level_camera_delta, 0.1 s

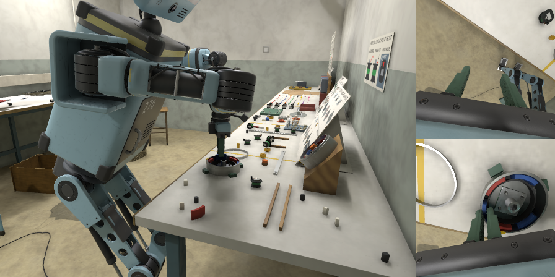R 48 339 974, 1 100 -1, 15 -1 -99, 8. L 44 215 1369, -1 100 0, -3 0 -100, 58. Base. Camera 385, 0 28 96, 100 0 0

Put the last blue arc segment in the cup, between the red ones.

R500501500500500500514 L500500500 B500500500
